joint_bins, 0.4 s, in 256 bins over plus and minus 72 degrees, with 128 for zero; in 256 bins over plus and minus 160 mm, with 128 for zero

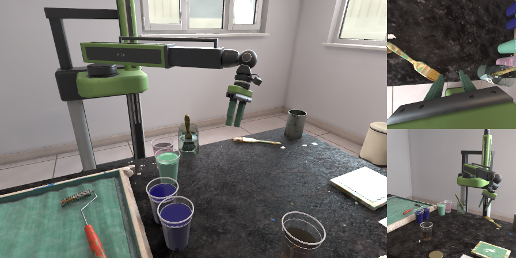R joints -45 206 -22 -94 27, 619 429 90, 20 -32 -93, 25 -90 36, 44. Torso joints 587. Camera 1306 -60 445, -83 38 -42, 41 91 0

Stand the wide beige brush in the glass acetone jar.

131 216 152 122 83 103 128
